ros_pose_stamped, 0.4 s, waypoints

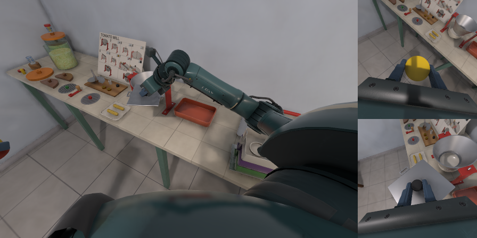R 574 -153 270, 62 35 -71, 48 -88 -1, 27. L 493 276 305, 66 -26 -71, -37 -93 0, 56. Base. Head -29 47. Camera 99 -38 613, 60 -33 -73, -48 -87 0
right_pose: {position: {x: 0.5741, y: -0.1534, z: 0.2696}, orientation: {x: -0.895, y: -0.228, z: -0.370, w: 0.099}}
right_gripper: {position: 0.0266}
left_pose: {position: {x: 0.4927, y: 0.2757, z: 0.3049}, orientation: {x: 0.907, y: -0.175, z: 0.377, w: 0.072}}
left_gripper: {position: 0.0560}
base: {forward: 0.0000, left: 0.0000, turn_left: 0.000}
head: {pan: -0.506, tilt: 0.819}

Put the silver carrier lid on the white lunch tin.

right_pose: {position: {x: 0.5738, y: -0.1540, z: 0.2704}, orientation: {x: -0.895, y: -0.228, z: -0.370, w: 0.099}}
right_gripper: {position: 0.0000}
left_pose: {position: {x: 0.4924, y: 0.2753, z: 0.3052}, orientation: {x: 0.907, y: -0.174, z: 0.376, w: 0.070}}
left_gripper: {position: 0.0544}
base: {forward: -0.0351, left: -0.0241, turn_left: -0.041}
head: {pan: -0.505, tilt: 0.819}
